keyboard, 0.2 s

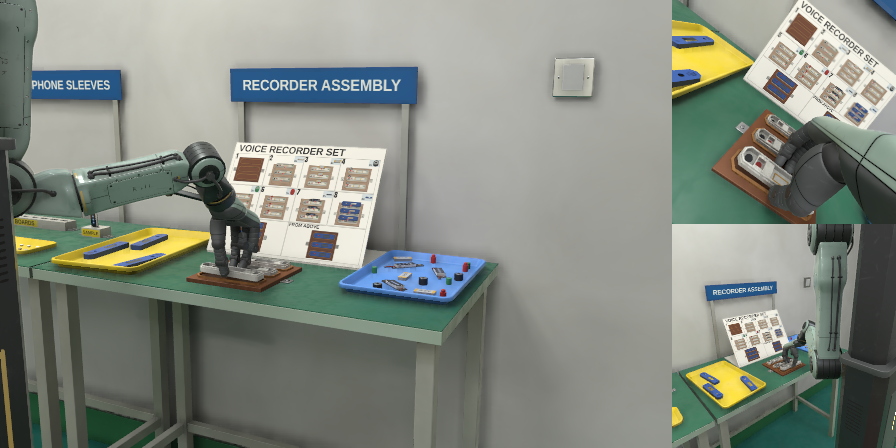R -221 360 1367, -2 100 1, 42 0 91, 28, tips 20 31 149, 31 78 150, 9 79 150, -13 50 71. Base. Camera 399, 0 19 98, 100 -1 0

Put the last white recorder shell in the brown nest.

> f1 s1 k1 q1 l1 x15
